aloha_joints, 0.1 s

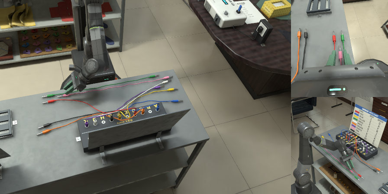R joints 4 18 110 -54 63 -62, 423 -224 52, -2 -72 -70, -100 3 0, 23. Torso joints 227. Base. Camera 1375 -250 1232, -54 29 -79, 33 94 12
[0.069, 0.320, 1.925, -0.937, 1.093, -1.074, 0.21, 0.227, 0.000, 0.000, 0.000]

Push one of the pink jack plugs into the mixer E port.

[0.070, 0.328, 1.942, -0.951, 1.072, -1.057, 0.21, 0.227, 0.000, 0.000, 0.000]
